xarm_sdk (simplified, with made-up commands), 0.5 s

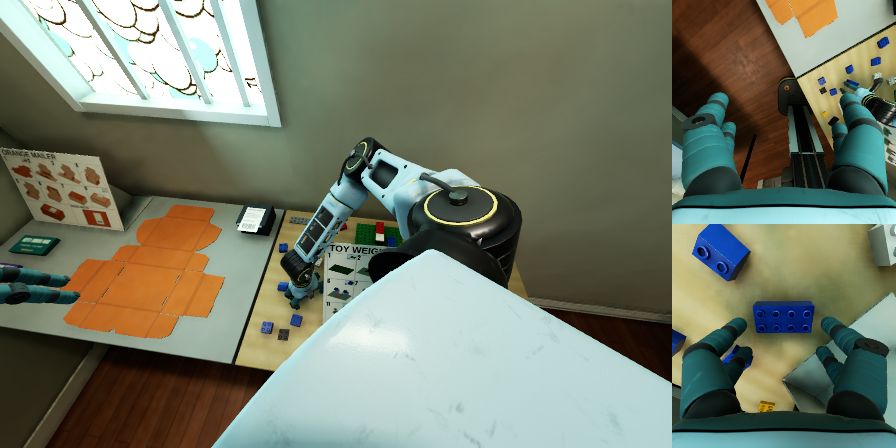R 331 -196 813, 0 0 -100, -29 -96 0, 77, tips 18 -46 131, 19 46 131, -19 46 131, -19 -46 131. L 458 153 1266, 0 0 -100, 0 -100 0, 112, tips 19 66 131, 19 -66 131, -19 -66 131, -19 66 131. Base. Head -52 54. Camera 99 -58 1563, 36 -46 -81, -79 -62 0
right.set_servo_cartesian([330.7, -196.1, 813.0, 179.8, 0.2, -17.1])
right.set_gripper_position(582)
right.move_thumb(18.4, -46.3, 131.3)
right.move_index(18.6, 46.4, 131.3)
right.move_middle(-18.6, 46.2, 131.0)
right.move_ring(-18.6, -46.1, 131.2)
left.set_servo_cartesian([458.0, 153.1, 1266.0, -180.0, 0.1, 0.0])
left.set_gripper_position(850)
left.move_thumb(18.6, 66.1, 131.0)
left.move_index(18.6, -66.1, 131.1)
left.move_middle(-18.6, -66.1, 131.1)
left.move_ring(-18.6, 66.1, 131.0)
base.move(0.0, 0.0, 0.0)
head.move(-51.9, 53.9)

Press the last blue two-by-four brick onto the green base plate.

right.set_servo_cartesian([330.9, -196.7, 802.6, 179.9, 0.0, -17.1])
right.set_gripper_position(332)
right.move_thumb(18.4, -23.1, 128.4)
right.move_index(18.6, 16.0, 126.9)
right.move_middle(-18.6, 15.1, 126.6)
right.move_ring(-18.6, -15.9, 126.8)
left.set_servo_cartesian([458.0, 152.8, 1266.1, -180.0, 0.1, 0.0])
head.move(-51.8, 53.9)
